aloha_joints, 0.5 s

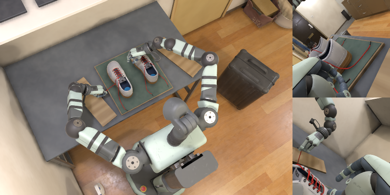R joints 108 41 67 83 16 -36 -82, 578 -74 954, 1 42 -91, 38 84 39, 9, tips 12 24 105, 13 55 105, 6 37 62, -8 33 55. L joints 105 35 52 71 33 -62 -128, 517 162 834, -12 -15 -98, 18 97 -17, 0, tips 15 -36 91, 15 -46 92, 5 -38 53, -8 -36 47. Torso joints 639. Base. Camera -30 280 2260, 27 -23 -94, -51 -86 6
[1.836, 0.603, 0.915, 1.243, 0.571, -1.081, -2.239, 0.00, 0.015, -0.036, 0.091, 0.015, -0.046, 0.092, 0.005, -0.038, 0.053, -0.008, -0.036, 0.047, 1.885, 0.710, 1.163, 1.450, 0.274, -0.629, -1.438, 0.12, 0.012, 0.024, 0.105, 0.013, 0.055, 0.105, 0.006, 0.037, 0.062, -0.008, 0.033, 0.055, 0.639, 0.000, 0.000, 0.000]

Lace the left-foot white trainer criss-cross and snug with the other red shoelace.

[1.689, 0.714, 1.225, 1.166, 0.616, -1.119, -1.984, 0.00, 0.016, -0.045, 0.086, 0.017, -0.039, 0.088, 0.005, -0.038, 0.053, -0.008, -0.036, 0.047, 1.787, 0.859, 1.271, 1.573, 0.179, -0.541, -1.246, 0.11, 0.013, 0.023, 0.104, 0.012, 0.055, 0.106, 0.005, 0.037, 0.062, -0.008, 0.034, 0.055, 0.639, 0.000, 0.000, 0.000]
